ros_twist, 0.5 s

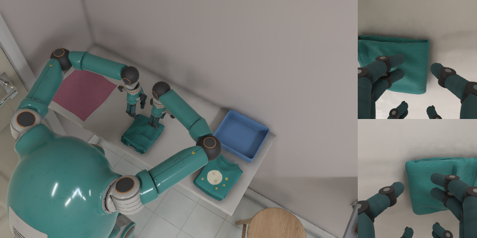R 470 -67 886, -4 8 -100, -100 -3 3, 36, tips 0 -27 146, 12 26 147, -12 26 147. L 462 37 889, -3 -9 -99, 100 3 -4, 36, tips 0 27 145, 12 -26 147, -12 -26 147. Base. Camera -169 -593 2280, 43 28 -86, 56 -83 1

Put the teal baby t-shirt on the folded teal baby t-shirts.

right_twist: {linear: {x: 0.019, y: 0.003, z: -0.071}, angular: {x: 0.00, y: 0.19, z: 0.00}}
right_gripper: {position: 0.036}
right_thumb: {thumb_x: 0.000, thumb_y: 0.000, thumb_z: 0.000}
right_index: {index_x: 0.000, index_y: 0.000, index_z: 0.000}
right_middle: {middle_x: 0.000, middle_y: 0.000, middle_z: 0.000}
left_twist: {linear: {x: 0.020, y: -0.003, z: -0.070}, angular: {x: -0.02, y: 0.18, z: 0.00}}
left_gripper: {position: 0.036}
left_thumb: {thumb_x: 0.000, thumb_y: 0.000, thumb_z: 0.000}
left_index: {index_x: 0.000, index_y: 0.000, index_z: 0.000}
left_middle: {middle_x: 0.000, middle_y: 0.000, middle_z: 0.000}
cmd_vel: {linear: {x: 0.000, y: 0.000}, angular: {z: 0.000}}
